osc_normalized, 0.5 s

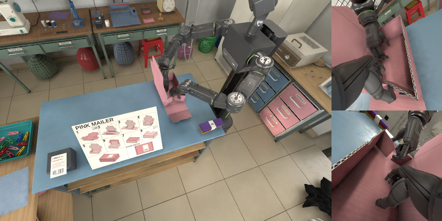R 573 -47 835, 3 -1 -100, 15 99 0, 53, tips 12 7 105, 18 73 105, 4 71 105, -11 72 102, -23 74 92. L 539 74 864, -7 8 -99, -53 84 11, 25, tips 13 -13 90, 13 -65 91, 5 -37 62, -8 -34 55, -18 -32 50. Base. Camera 870 713 1777, -21 -50 -84, -95 30 6

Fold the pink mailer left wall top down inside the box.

[-0.001, -0.003, 0.000, 0.000, 0.000, 0.000, 0.09, 0.000, 0.000, 0.000, -0.008, -0.008, 0.009, -0.001, 0.007, 0.000, 0.000, 0.000, 0.000, 0.000, 0.000, 0.000, -0.119, -0.127, -0.010, 0.033, 0.020, 0.253, 0.38, 0.000, 0.000, 0.000, 0.000, 0.000, 0.000, 0.000, 0.000, 0.000, 0.000, 0.000, 0.000, 0.000, 0.000, 0.000, 0.000, 0.000, 0.000]
